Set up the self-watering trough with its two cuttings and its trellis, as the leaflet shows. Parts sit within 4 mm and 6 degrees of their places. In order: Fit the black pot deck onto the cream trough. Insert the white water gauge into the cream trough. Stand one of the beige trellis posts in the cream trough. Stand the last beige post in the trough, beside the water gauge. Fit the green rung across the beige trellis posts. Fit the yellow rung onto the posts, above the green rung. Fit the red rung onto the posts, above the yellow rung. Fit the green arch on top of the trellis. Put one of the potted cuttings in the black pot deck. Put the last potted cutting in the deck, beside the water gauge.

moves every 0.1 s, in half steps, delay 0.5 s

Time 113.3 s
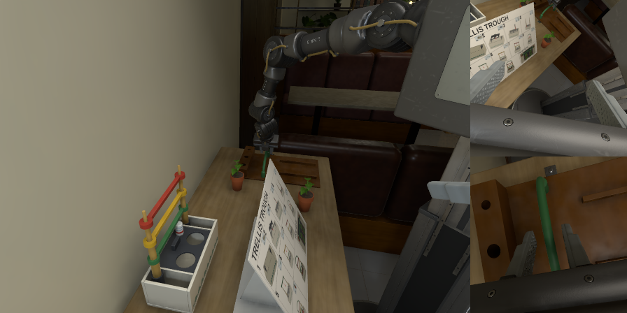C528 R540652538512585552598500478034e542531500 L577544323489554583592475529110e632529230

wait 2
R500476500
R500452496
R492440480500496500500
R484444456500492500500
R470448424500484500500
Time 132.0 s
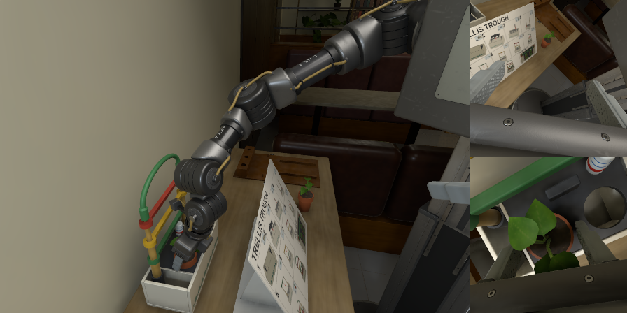C528 R467644375467593517544499590069e511549413 L577544323489554583592475529110e632529230

R538400554500452500500e468394596
R544410572502446498500e478390612
R546422580502440498500e498410624
R546436582502438498500e516436640
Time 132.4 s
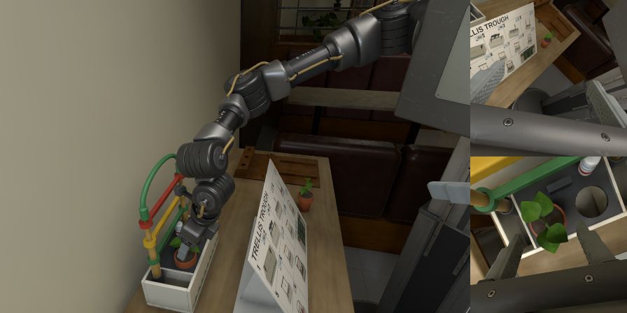C528 R472629375465593514535499594069e507542420 L577544323489554583592474529110e632529230

R544446582500438498500
R546454580500438498515
R548460580500438500500
R552466582500438500500
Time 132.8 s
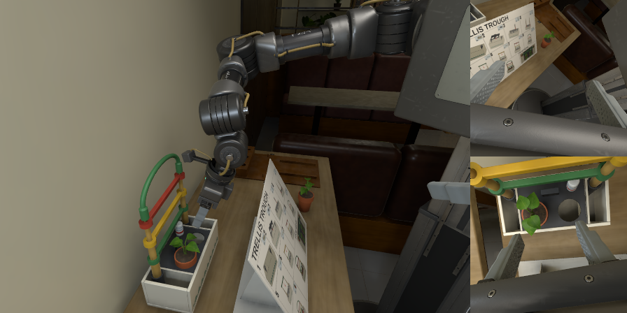C528 R480611386461592501501499600069e503523441 L577544323489554583592475529110e632529230

R556474584498440500500
R564480586498440500500
R574488590498440500500
R582498592498442500500
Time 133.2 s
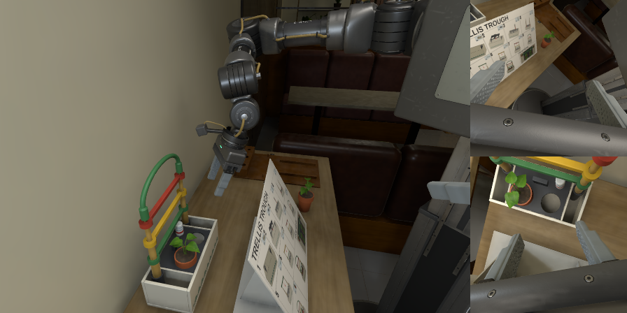C528 R488602400464592488465499594071e509517462 L577544323489554583592474529110e632529230

R590508594498448500500
R596518592498458500500e622474578 Le500500500
R600530584498468500500
R602540578498478500500
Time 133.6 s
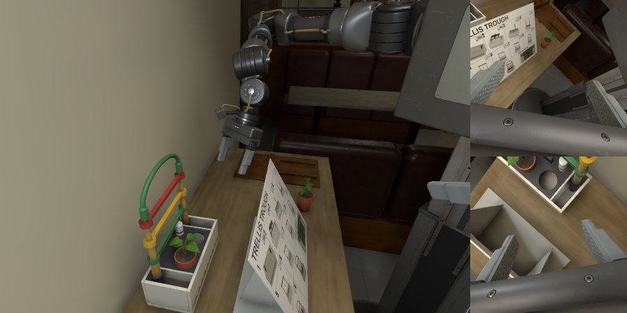C528 R501597419473592472427499568084e532512495 L577544323489554583592474529110e632529230

R602550572498488500500
R602558564496498502500e580486528
R600564558496506502500e570500522
R586558546498510500500e558510518
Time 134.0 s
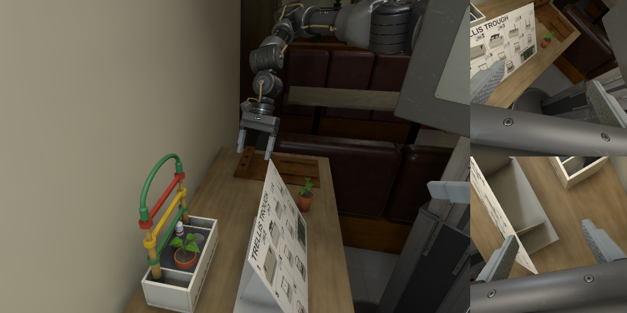C528 R517600435481592465411499546084e549507508 L577544323489554583592475529110e632529230

R558540530500508500500e532514508
R536528516500506500500
R526522510500504500500e492502498
R522522510500504500500e446490486
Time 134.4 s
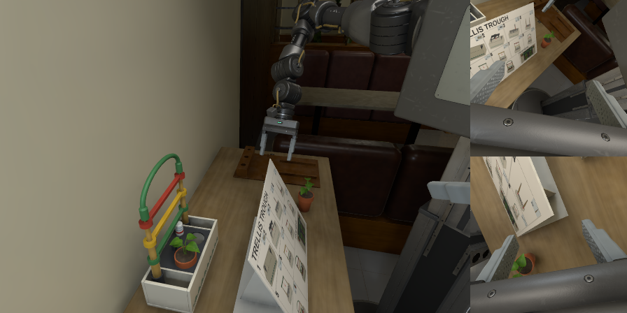C528 R537610448483591462408499540084e567503516 L577544323489554583592475529110e632529230

R522520512500504500500e400482470
R526522512500506500500e386496460
R528524510498506500500e406518462
R534532510498508500500e414548460
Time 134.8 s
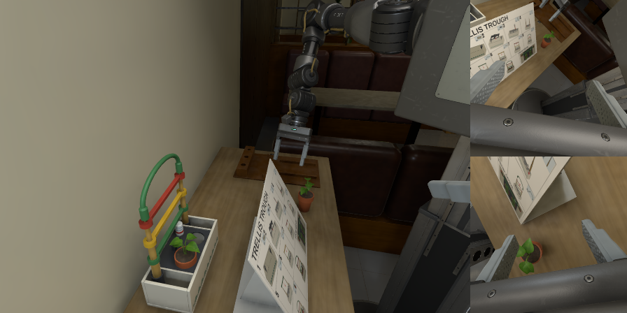C528 R548618454480591462411499545084e575505518 L577543323489554583592475529110e632529230

R542542514500508500500
R550550516500510500500
R552558516500510502500
R558576514498508502500e486636460
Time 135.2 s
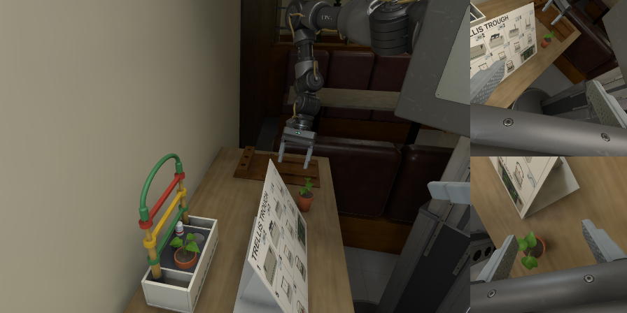C528 R553622456480591463412500548084e560504513 L577544323489554583592475529110e632529230

R558586508498506502500e516630470
R546578500e528600482
R526556496e522560488
R508530496
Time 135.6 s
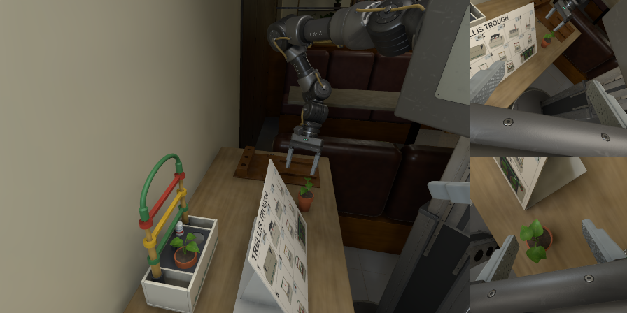C528 R563632459477590464415500553084e543522502 L577544323489554583592475529110e632529230

hold
hold
hold
hold
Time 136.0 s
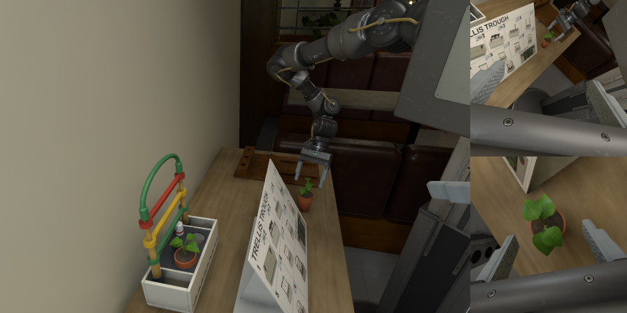C528 R571646460476590463417500555084e545540498 L577544323489554583592475529110e632529230

hold
hold
R494520492
R488538484e508520494
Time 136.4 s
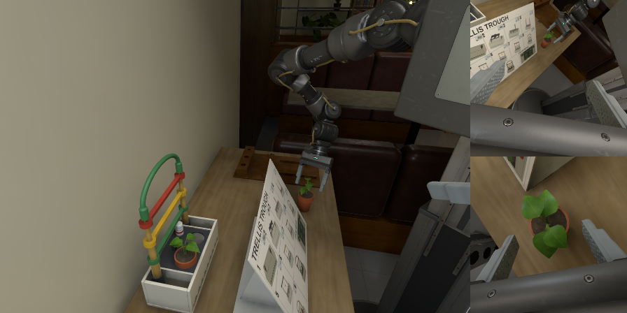C528 R572648459476590463417500556084e546544498 L577544323489554583592474529110e632529230

R486548480e512524496
R490542486e512520498
R494526490e506514496
hold
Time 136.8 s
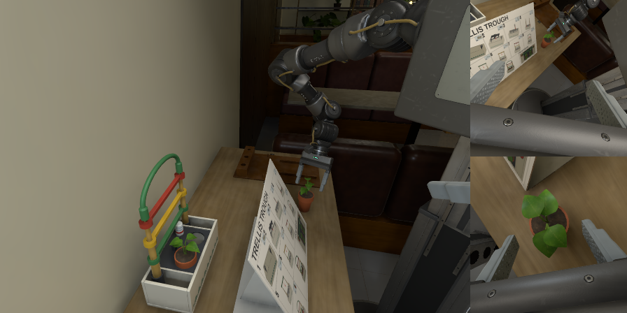C528 R572649459476590464417500556084e546544497 L577544323489554583592475529110e632529230

hold
R500500500500500500473
hold
hold
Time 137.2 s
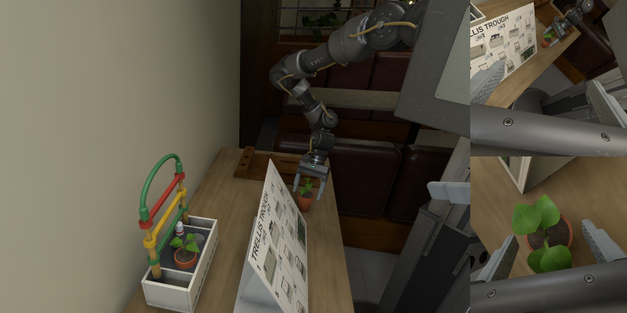C528 R569657456476590463417500555084e548549496 L577544323489554583592475529110e632529230

hold
hold
hold
R500500500500500500497
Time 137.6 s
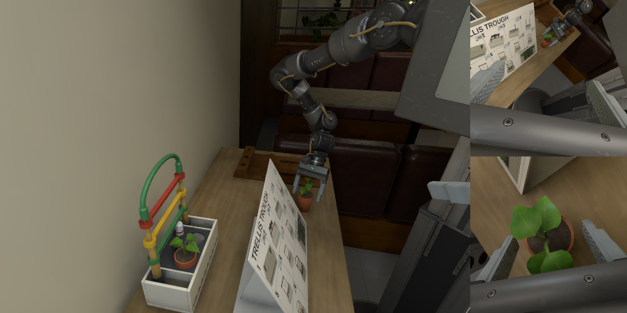C528 R569657456476590463417500555074e548549496 L577544323489554583592475529110e632529230

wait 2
R496484500500502500500
R486468502500504500500
R460460508500508500500
R430462516500510500500
R398460520500510500500
R382458522500508500500
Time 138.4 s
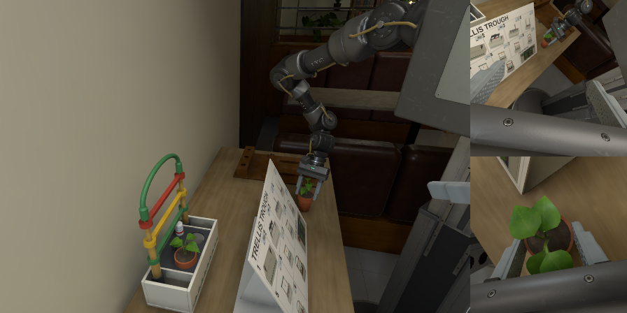C528 R569657456476590463417500556059e548548496 L577544323489554583592475529110e632529230

R376456518500506500500
R374452514500506500500
R376450504500508500500
R376446494500512500500
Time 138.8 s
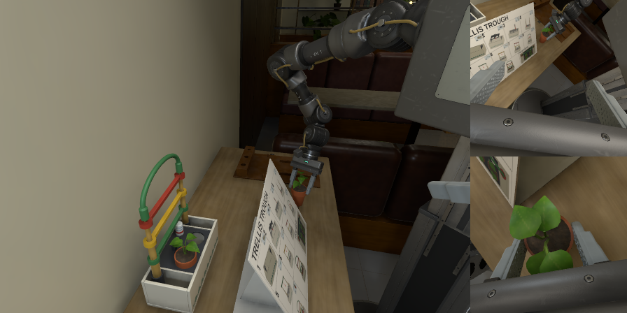C528 R557649458474590465420500560059e544535500 L577544323489554583592475529110e632529230

R380446478500518500500
R382446464500524500500
R392450444500532500500
R398454428500540502500
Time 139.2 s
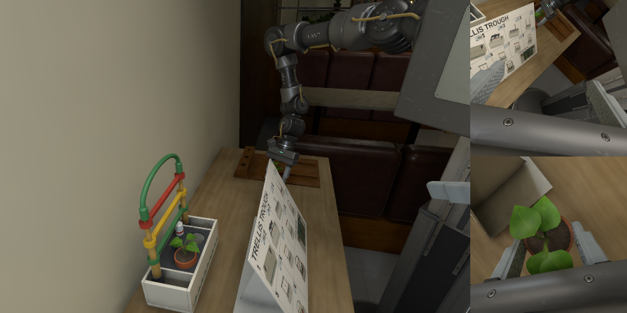C528 R532640461472590466423500564059e543518503 L577544323489554583592475529110e632529230

R408462412500548502500
R416472402502552500500
R426480394500556500500
R430488392500560500500e418566410
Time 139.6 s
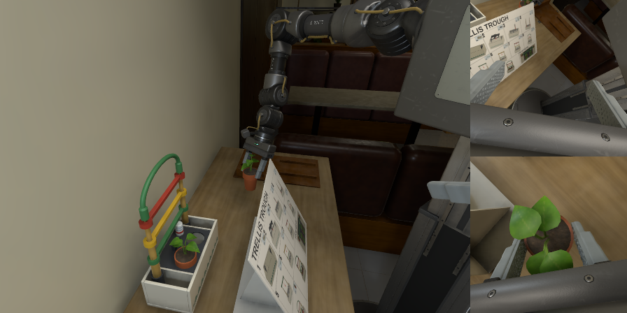C528 R509630455467590471434500575059e543512504 L577544323489554583592475529110e632529230

R434496388500560500500
R436500386500558500500
R446506390502550500500
R452512396502542500500
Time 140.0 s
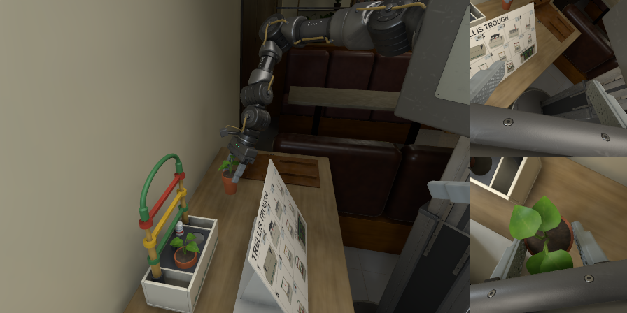C528 R494624439460590482459500591059e537517499 L577544323489554583592475529110e632529230

R458518408502532500500
R462524416500524500500
R470526432500516500500
R480526452500510500500
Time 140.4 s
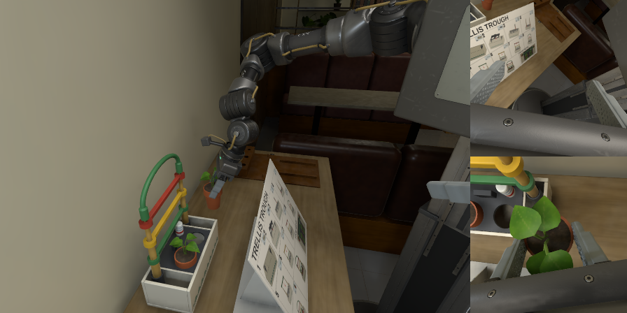C528 R481623418456590498497501600059e521530479 L577544323489554583592475529110e632529230

R490518476
hold
hold
hold
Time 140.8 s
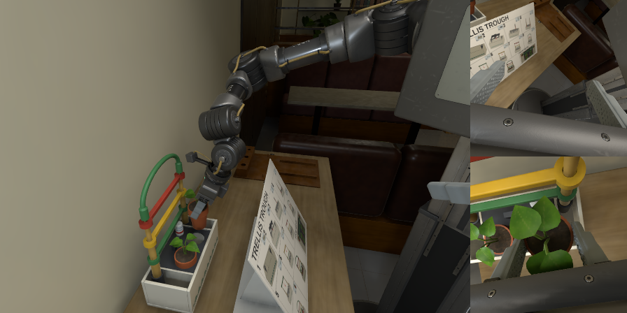C528 R472627400456590507517500598059e511539454 L577544323489554583592475529110e632529230

R500500500
hold
R500500498500500498500
R502502500500500496500
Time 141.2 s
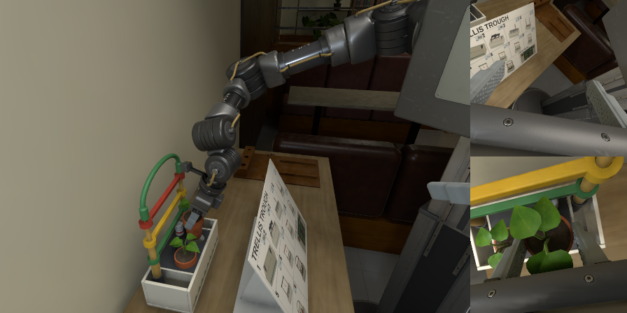C528 R470630395457590509520500598059e509542445 L577544323489554583592475529110e632529230

R502502500500500496500
R502504502500500496500
R502514500
R502526500
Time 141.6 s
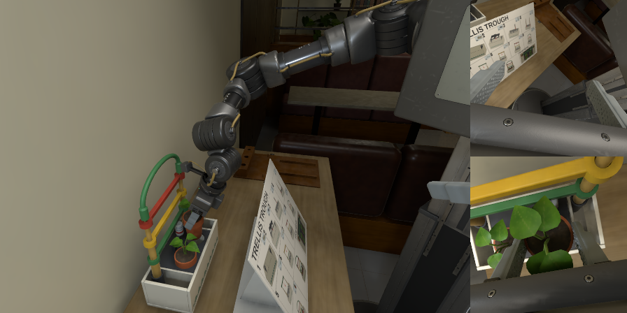C528 R470630395457590509520500598059e509542445 L577544323489554583592475529110e632529230

R502540500
R500548500
R500552502
R500548500
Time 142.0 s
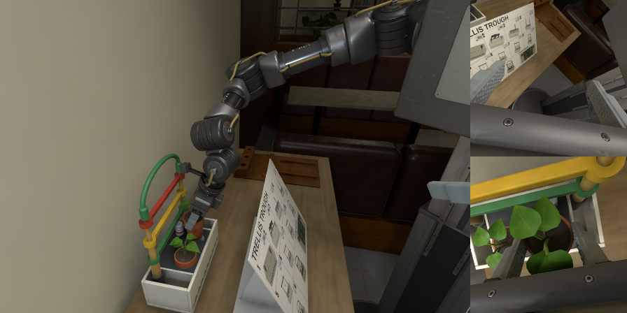C528 R470631395459591509520500598059e509542445 L577544323489554583592475529110e632529230

R500536500
R502526500
R500514500
hold
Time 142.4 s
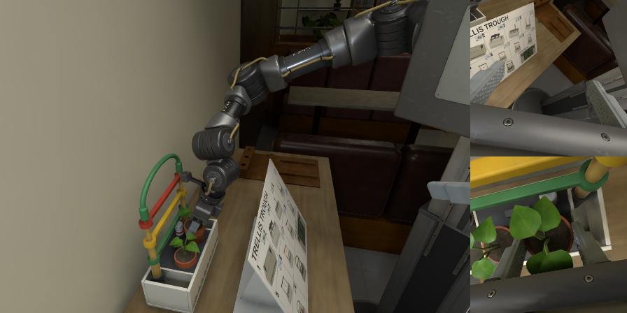C528 R471639395460591509520499598059e511546444 L577544323489554583592475529110e632529230

hold
hold
R500500500500500500510
hold
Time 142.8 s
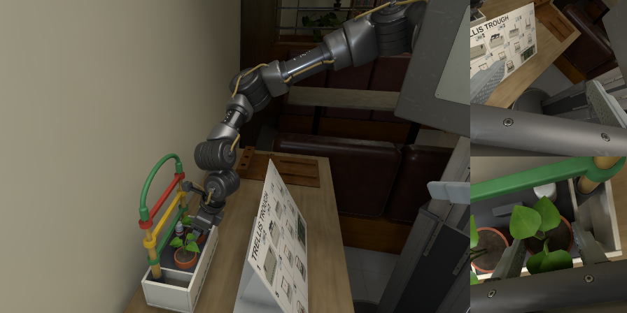C528 R471646395460591509520499598059e512549442 L577544323489554583592475529110e632529230

hold
hold
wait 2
R502496500
R512478498e492484504
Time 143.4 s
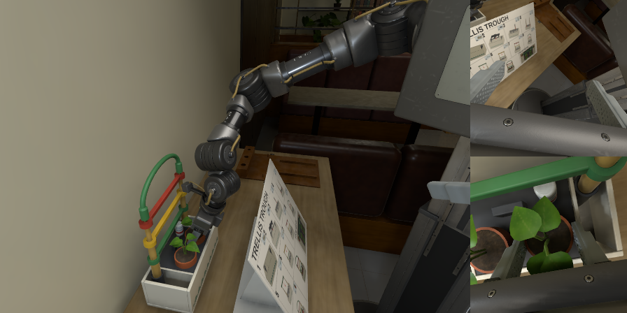C528 R470646395459591509520500598068e512550442 L577544323489554583592475529110e632529230

R520454496e490476510
R526432498
R528424508
R526414528
R524412558
R522424590
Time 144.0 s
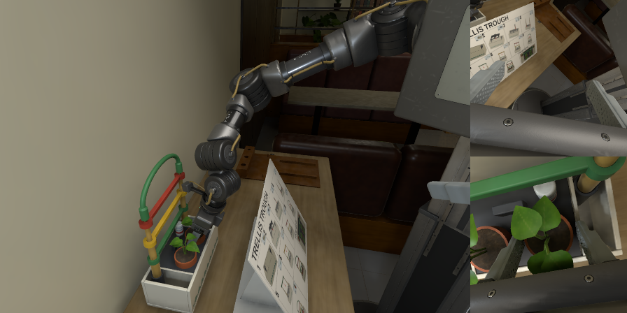C528 R472644395459591509520500598069e511547443 L577544323489554583592475529110e632529230

R524446612
R530476626
R534496626
R530500608
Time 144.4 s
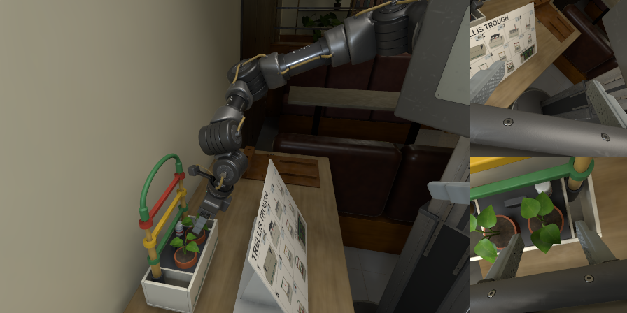C528 R476631396459591508520500598069e510542447 L577544323489554583592475529110e632529230

R522494580
R514494542
R506496514
hold
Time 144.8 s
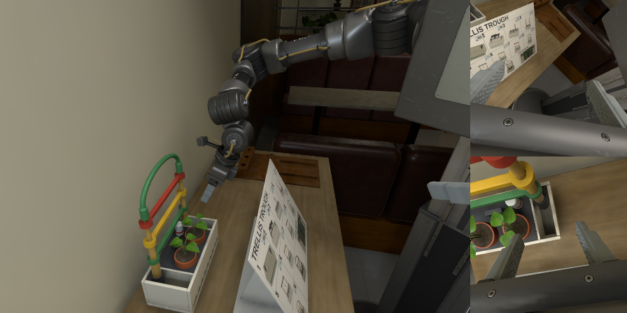C528 R482620419459591509520500598069e517532473 L577544323489554583592475529110e632529230

hold
hold
hold
hold
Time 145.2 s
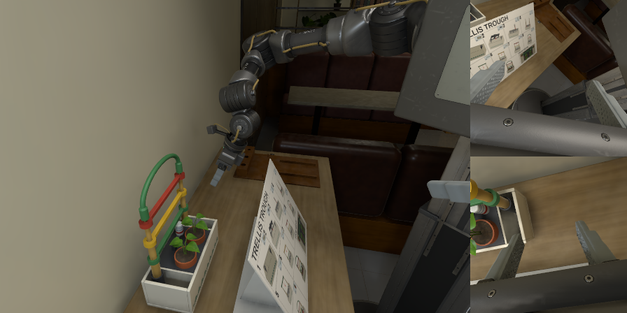C528 R486619433459591509520500598069e522528482 L577543323489554583592475529110e632529230

R500500500
hold
hold
hold
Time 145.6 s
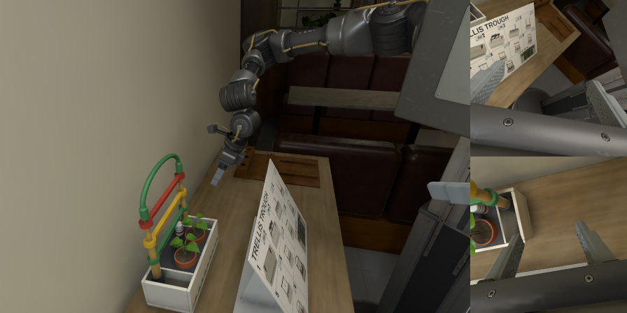C528 R486619433459591509520500598069e522528482 L577544323489554583592475529110e632529230

hold
hold
hold
hold
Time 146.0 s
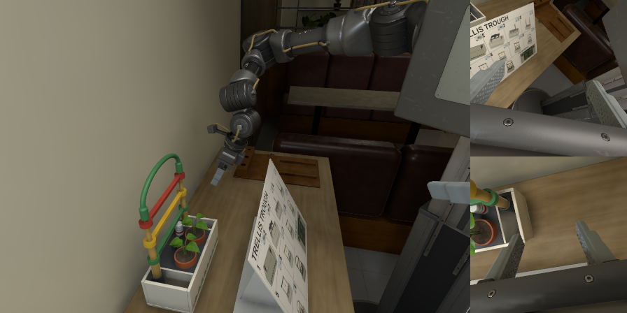C528 R486619433459591509520500598069e522528482 L577544323489554583592475529110e632529230

hold
hold
hold
hold
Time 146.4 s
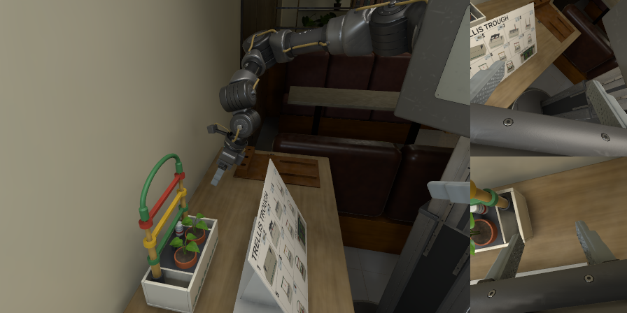C528 R486619433459591509520500598069e522528482 L577544323489554583592475529110e632529230

hold
hold
hold
hold
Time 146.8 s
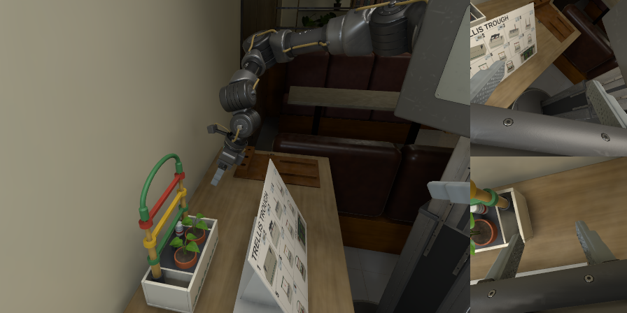C528 R486619433459591509520500598069e522528482 L577544323489554583592475529110e632529230

done
